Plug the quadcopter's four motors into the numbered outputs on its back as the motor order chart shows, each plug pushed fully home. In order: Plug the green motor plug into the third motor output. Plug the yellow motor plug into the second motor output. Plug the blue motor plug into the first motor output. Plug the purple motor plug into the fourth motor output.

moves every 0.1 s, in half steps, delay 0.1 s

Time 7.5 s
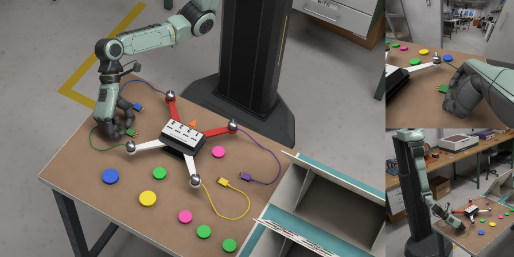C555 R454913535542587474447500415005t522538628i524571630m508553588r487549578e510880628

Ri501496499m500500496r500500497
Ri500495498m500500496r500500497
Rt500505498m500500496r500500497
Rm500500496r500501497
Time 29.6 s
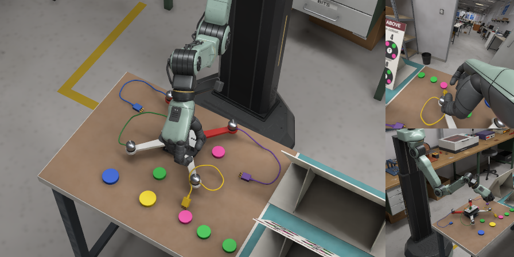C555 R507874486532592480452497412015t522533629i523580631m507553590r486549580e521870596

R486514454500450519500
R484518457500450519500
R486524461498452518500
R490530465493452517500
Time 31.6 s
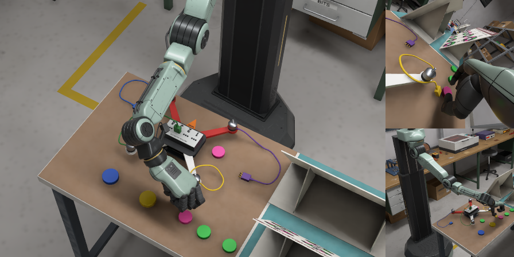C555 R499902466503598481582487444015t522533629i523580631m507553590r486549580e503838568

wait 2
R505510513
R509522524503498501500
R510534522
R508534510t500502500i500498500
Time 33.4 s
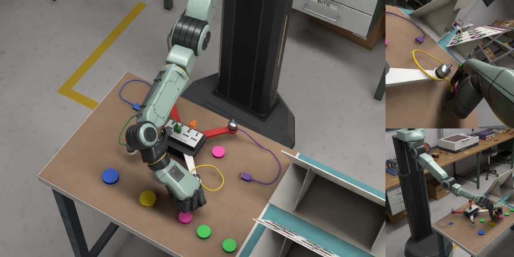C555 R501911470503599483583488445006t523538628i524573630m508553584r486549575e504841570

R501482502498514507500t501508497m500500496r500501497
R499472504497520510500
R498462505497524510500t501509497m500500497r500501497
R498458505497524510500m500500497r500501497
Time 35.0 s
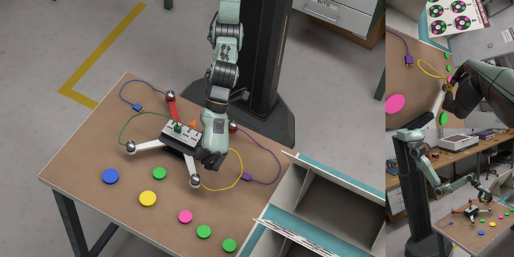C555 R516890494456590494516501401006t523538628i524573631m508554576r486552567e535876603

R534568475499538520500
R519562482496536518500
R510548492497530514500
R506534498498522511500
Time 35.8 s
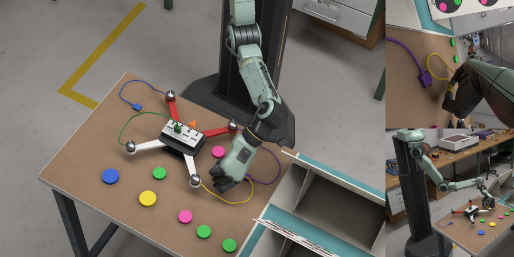C555 R523908491441580513474497403006t523538628i524573631m508554576r486552567e546872597

hold
hold
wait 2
R501510502
R500518500
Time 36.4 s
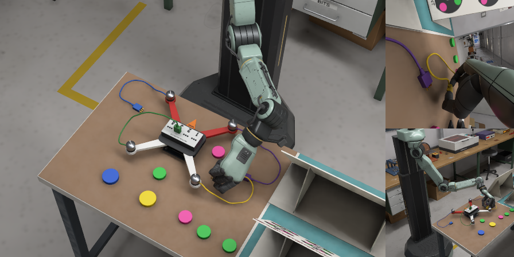C555 R523908491441580513474497403006t523538628i524573631m508554576r486552567e546872597

R500516500i502491495
R500510500t500506498i501493497
R500506500t500502499i500497499
Rt500499500i500501500
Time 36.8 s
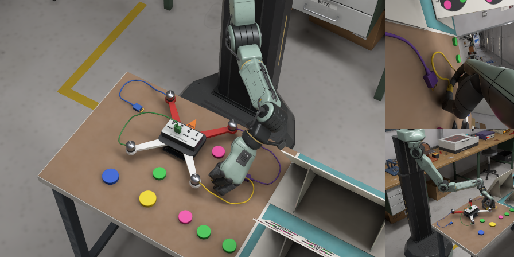C555 R523912491441580513474497403007t522537628i524572631m508554576r486552567e546872597

hold
Rt500499500i500501500
Rt500499500i500501500
Rt500496500i499503499
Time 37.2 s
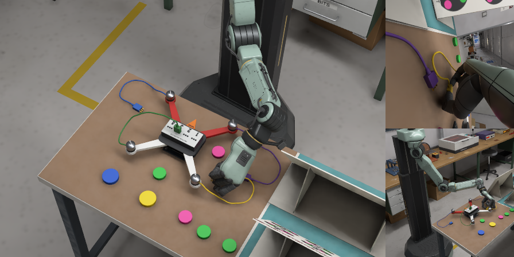C555 R523912491441580513474497403009t522536628i524574631m508554576r486552567e546872597

Rt500494500i499507499m500499504r500499503
Rt500496500i499505499m500499507r500499506
Rt500499500i500503500m500500507r500499506
R500498500t500502500m500500507r500499507
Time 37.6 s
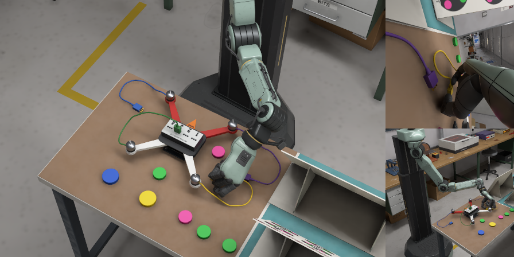C555 R523912491441580513474497403017t522531628i523580630m508553581r486550572e546872597

R500488500499500498500m500500507r500499506
R498478501499502496500r500498505
R496476501501502496500r500499503
R494476502501502496500m500500501
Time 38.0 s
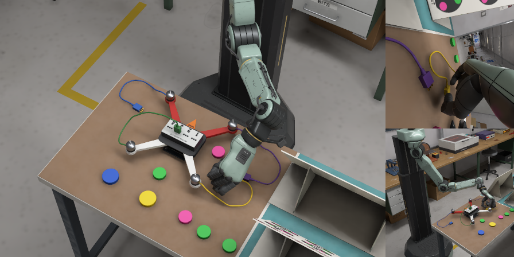C555 R523909491443581513473497404015t522533628i523580630m508553589r486549579e546872597

R491476503498502494500
R487480505
R491490503499500498500
hold
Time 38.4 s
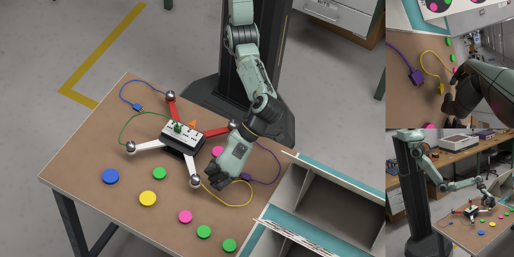C555 R521904491445583513472497404014t522533628i523580630m508553589r486549579e545872597

hold
hold
hold
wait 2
R506506498497508491500
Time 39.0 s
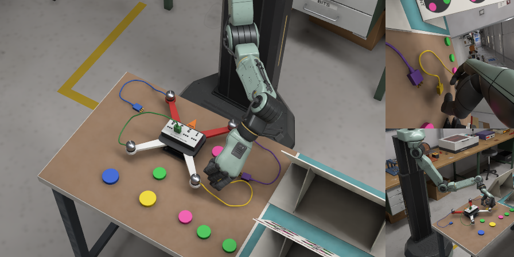C555 R521904491446583513473497404014t522533628i523580630m508553589r486549579e545872598

R514514497493514481500t500501500i500499500
R513518495493516479500t500504500i500495500
R509518497493516479500
R508516497493516479500t500504500i501495500
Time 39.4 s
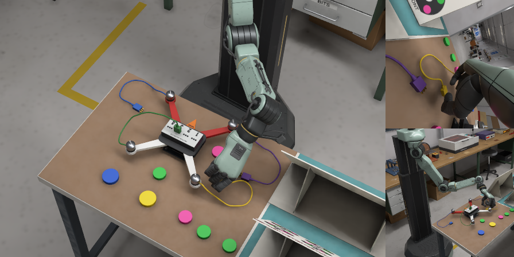C555 R524907491456589513464496407013t522534628i523579630m508553589r486549580e544872596

R504514499493516479500i501495500
R500508500495510487500i501495500
R500504500t500502500i500495500
Rt500499499i500499499
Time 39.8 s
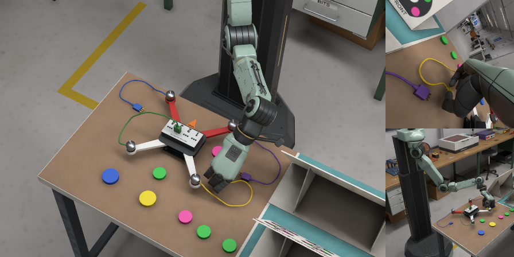C555 R525910490470594513454497411006t522538629i524573631m508553589r486549580e543872596

Rt500503498i500496498m500500498r500500498
R500500500t501507496i501493496m500500496r500500496
Rt501509496i501492496
Rt501510496i502491496m500500496r500500496
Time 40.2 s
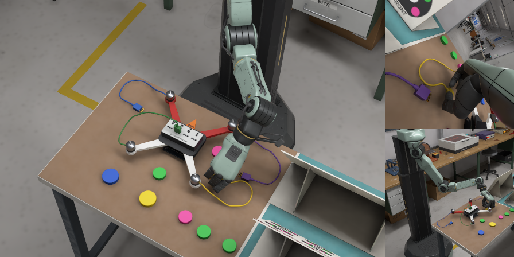C555 R526910490470594513454497411006t522537628i524572630m508553587r486549578e543872596

Rm500500496r500500497
R500498500498502501500m500500496r500500497
R499488503493508498500t501510496m500500496r500501497
R498476505485514495500
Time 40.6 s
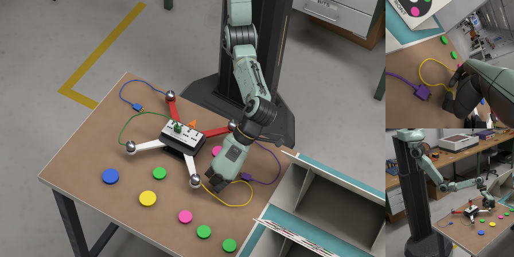C555 R526910490470595512453496412006t522537629i525571631m508553582r486549573e543872596

R496460508476520494500m500500497r500501497
R496448512472524493500m500500497r500501497
R495442517469528490500
R493446522466530489500m500501498r500501498
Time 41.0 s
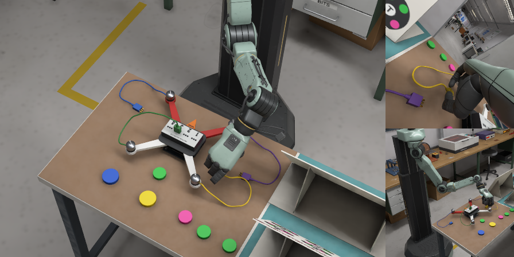C555 R525902491475597500441485421006t522537629i525572631m508553578r486550570e543874600

R491448529465532491500
R489452534465532491500
R488456538465532491500
R488458543467532491500
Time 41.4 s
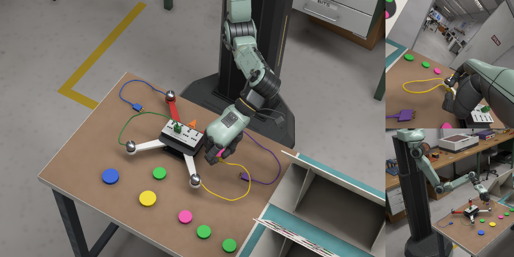C555 R524890496480596479423471443006t522537629i525571631m508554576r486551568e543878608

R487464545466532489500
R484470549464532490500
R480478552465532491500
R479484552467534491500
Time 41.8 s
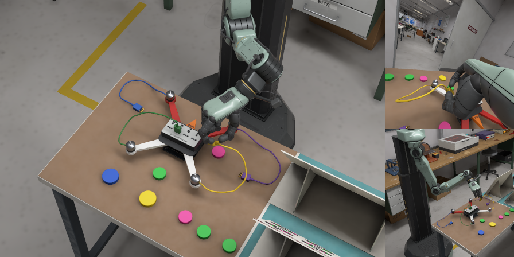C555 R521881506480588458410466472006t522537629i525571631m508554576r486551568e543881617

R477494553467534491500
R472504553465532491500
R470512551465532491500
R468518548466532489500
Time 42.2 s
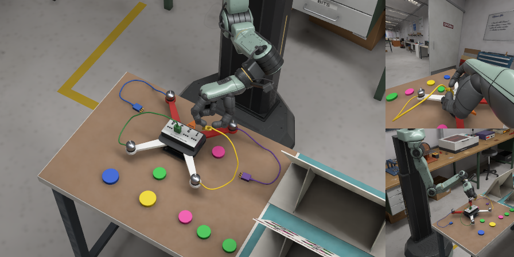C555 R516879517473576441405470505006t522537629i525571631m508554576r486551568e542884628

R464524534466532489500
R458526519465532491500
R461522497468530493500
R467518480471528491500
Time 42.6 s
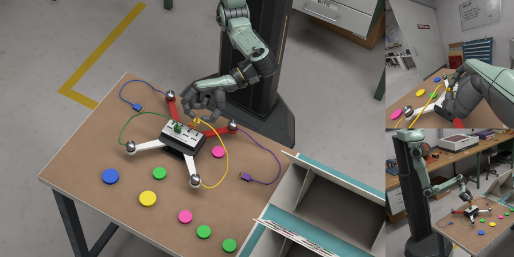C555 R507883524462561430408482534006t522537629i525571631m508554576r486551568e540885636

R479512476476524492500
R487506481483518493500
R495502491490508497500
hold
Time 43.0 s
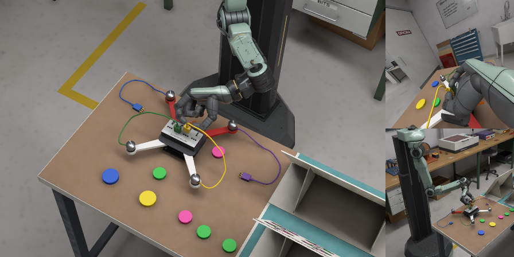C555 R501886520452549427415495552006t522537629i525571631m508554576r486551568e540884629

R500500500
hold
hold
hold
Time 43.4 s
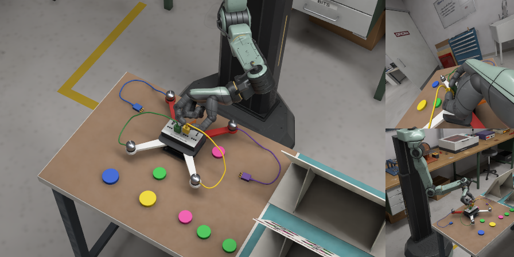C555 R501885520452548427415496553006t522537629i525571631m508554576r486551568e541884629

hold
hold
hold
R501504502492502501500
R499510504485502501500
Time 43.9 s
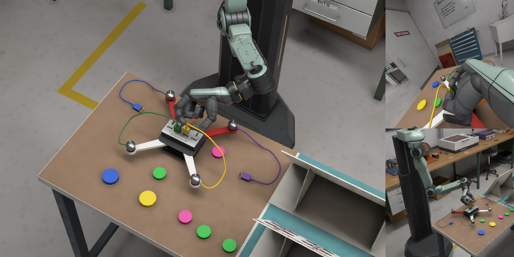C555 R501885520452548426415497553006t522537629i525571631m508554576r486551568e541884629

R499510504
R501506502
R500506500
R500508500
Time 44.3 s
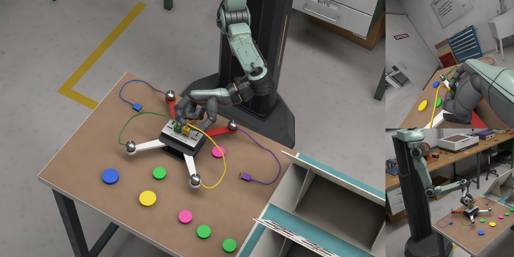C555 R501887520451543424416499554006t522537629i525571631m508554576r486551568e540885631

R500508500
R500508500
hold
hold
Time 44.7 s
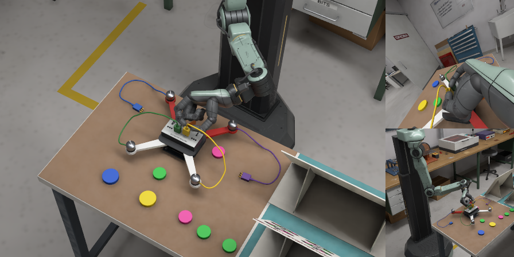C555 R501888520451543424416499554006t522537629i525572631m508554576r486551568e540885631

R499508498
hold
R497508499
R497510499
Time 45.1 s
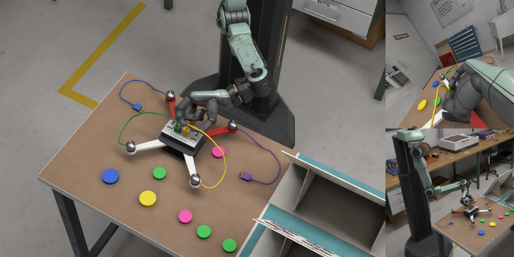C555 R501888520451543424416499554006t523537629i525571631m508554576r486551568e540885631

hold
hold
hold
hold
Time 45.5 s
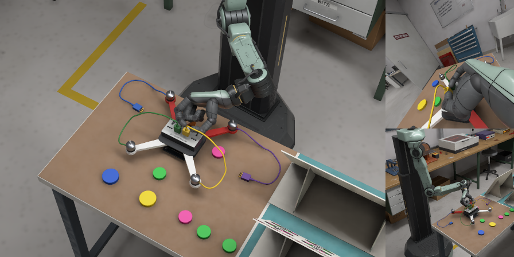C555 R501889520451543424416499554006t523537629i525571630m508554576r486551568e540885631

R500502500t501508497i501494498r500501500
Rt500503499i500498499r500501500
R500500500t500499500i500501500r500499500
Rr500499500
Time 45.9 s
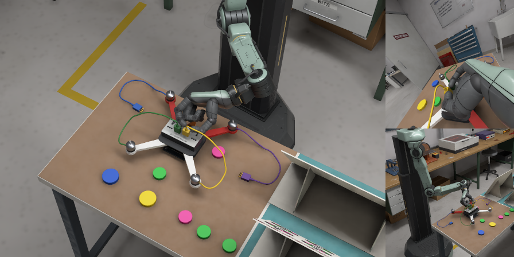C555 R501889520451543424416499554006t523537629i525571630m508554576r486552568e540885631

Rt500498500
Rt500498500i500504500m500499503r500499502
Rt499499500i499504500m500499507r500499506
Rt499501500m500500507r500499508
Rm500500507r500499507
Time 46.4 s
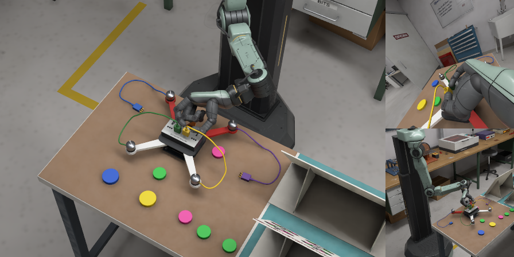C555 R501889520451543424416499554009t523535629i525574630m508553579r486550570e540885631

Rm500500506r500499506
R500498500m500499505
R499490498504500499500
R499484496508500499500t500502500i500499501m500500502r500500501
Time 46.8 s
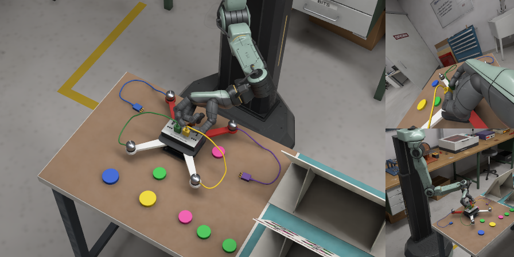C555 R501889520451543424416499554008t523536629i524575630m508553588r486548578e540885631

R497486491511500500500t500505500i500496501r500500501
R495488487508500499500t500500499i500495500
Ri500498500
R501498497503498501500t500501499i501497499m500500499r500500499
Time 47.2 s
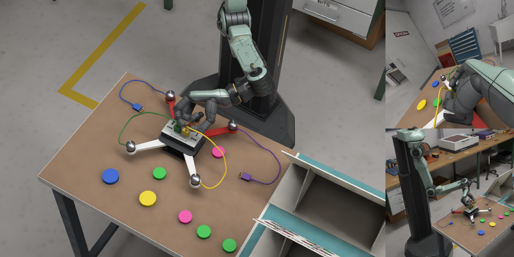C555 R500886519452549427416496554004t523539629i524572631m508553589r486548580e541884628

Rt500500501i500498500m499500500r501500500
R500500500500500500500t500504501r500500501
Rt500504500i500499500m500500501r500500501
R499500498t500502499i500498499
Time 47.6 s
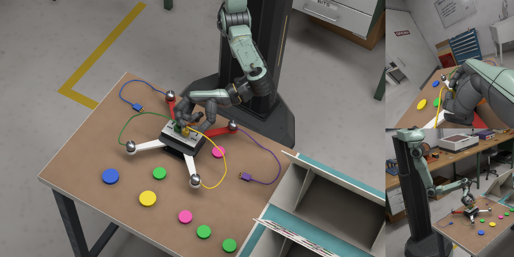C555 R501886518452549427415496553003t522539629i524570631m508552589r487548580e541884628

Rt500504497i501494497m500500498r500500497
Rt500502500i500499500m499500500r500500499
Rt500502500i500498500m500500499
Rt501504499i501496499m500500497r500500498
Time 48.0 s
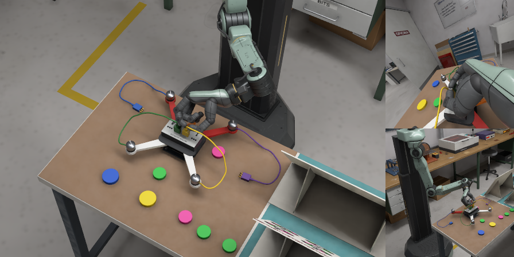C555 R500886518452549427415496553000t522543627i525567629m508552588r487548578e541884627

Rt500500501i500502501m500500501r500500501
Rm500500502
Ri499505502
hold
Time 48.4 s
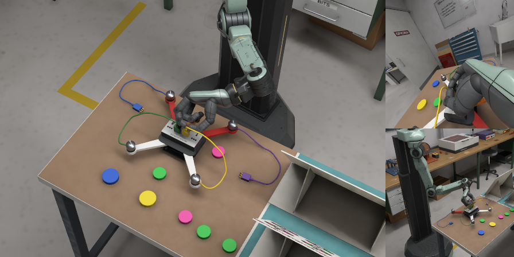C555 R501886518452549427415496553000t523544628i525568630m508552589r487548579e541884627

Ri499503501
Ri499502500
hold
R498502494500498500500
R497506492
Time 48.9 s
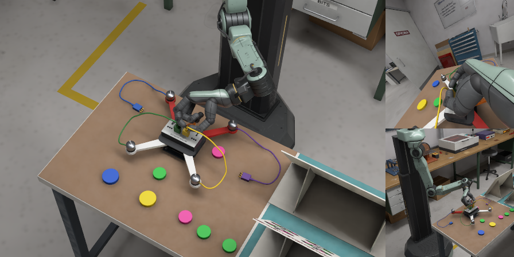C555 R501886518452549427415496553000t523543629i524570631m508552590r487548580e541884627

R497508497
R498510501498500501500i500499500
R499512504496500499500
R500516506492500496500
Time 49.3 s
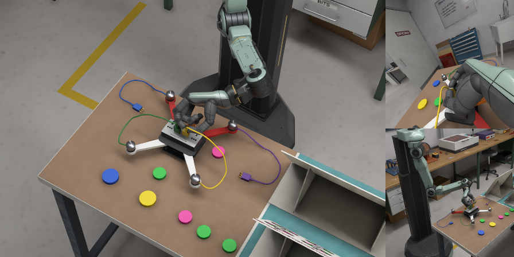C555 R500887517452548427415495553000t523543629i524570630m508552590r487548580e541884627

R498518507492500495500t499501500
R499520504494500496500
R499524503i499500501
R499526498t497500500
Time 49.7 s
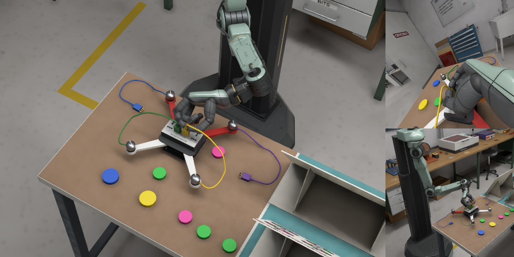C555 R500888519453544424415500553000t524544629i525569630m508552590r487548580e540884630

R499522496i499500502
R499524498
Rt496500500
R501518497
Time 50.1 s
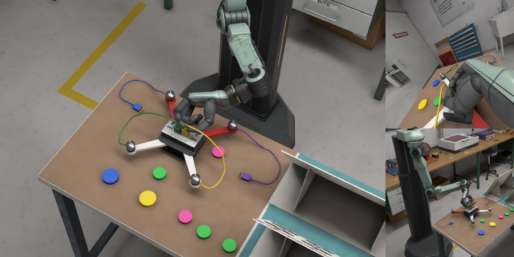C555 R500889519453544424415501553000t524544629i524569630m508552590r487548580e540884630

R501506497t495500500
R501498497t495498500i499503502
R500494500
R500494500t496497500i499503501
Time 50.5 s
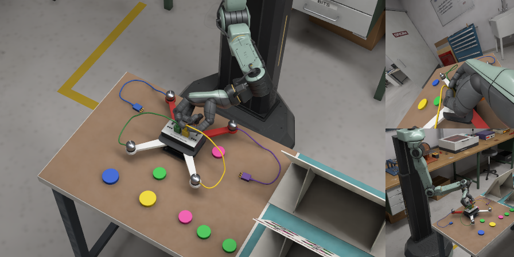C555 R500888519453545424415501553000t522544628i524570632m508552590r487548580e540885630

R500496500t498498500i499502500
Rt500499500
Rt503500500
Ri500499499
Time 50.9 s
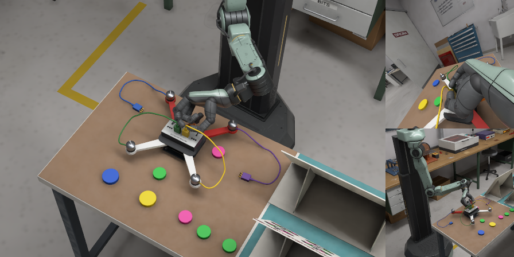C555 R501888519453545424415501553002t519541628i524572632m508552590r487548580e540884630

R502498506
R505494515
R508482527503496501500
R503466537507486502500
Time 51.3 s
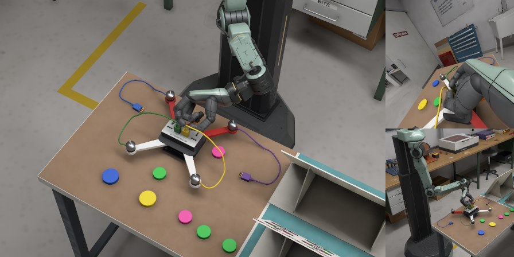C555 R501887520453545424415501553001t522541628i524572631m508552590r487548580e540885631

R488454543511476500500t501496500i500503499
R470444541513470502500t500493500i499507499
R458450537514466503500t500492501i499508500
R450466531514466503500t500494500
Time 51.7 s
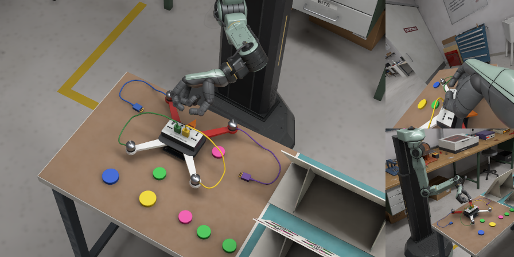C555 R499877529466551421408496538006t522538628i524574630m508552590r487548580e538886643

R445478531512468504500t500497500
R448486527510470505500
R451492524510474505500
R452496521511476502500
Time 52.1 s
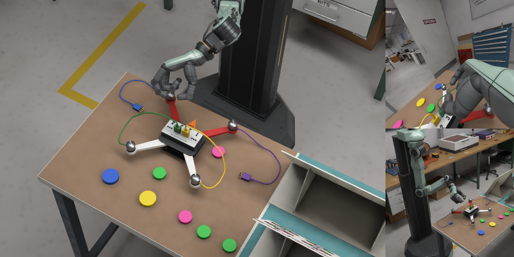C555 R489872536485559421401492513014t522533628i523580631m508552590r487548580e538886655

R452500521511476502500
R454504521510474503500
R454506521510474503500
R453510523511476502500
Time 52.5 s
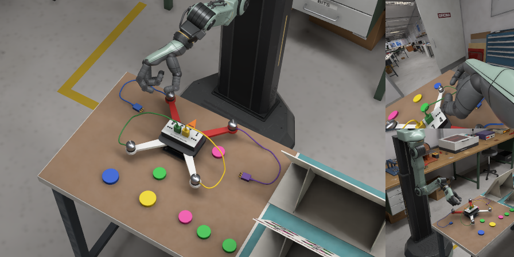C555 R480872541500565424401490491014t522533628i523580631m508552590r487548580e541886656

R455518523512474504500
R458526524512472504500
R458534526514468503500
R455544529516464503500
